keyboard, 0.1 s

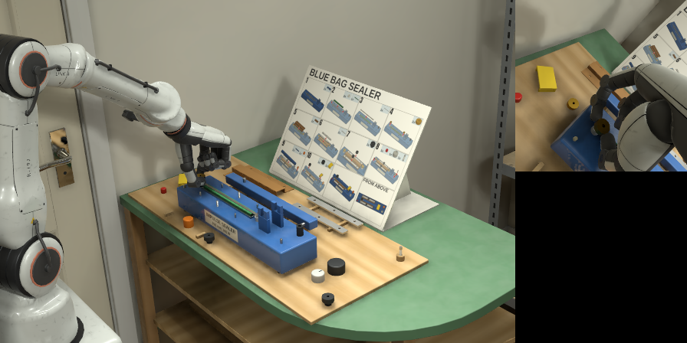R -182 882 1747, 1 100 1, 61 -2 79, 0, tips 9 52 155, 40 80 157, 9 63 99, -14 58 89, -31 58 79. Base. Camera 960, -2 44 90, 100 5 0

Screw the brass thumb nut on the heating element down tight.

> thumb 1 -1 0 index -2 2 0
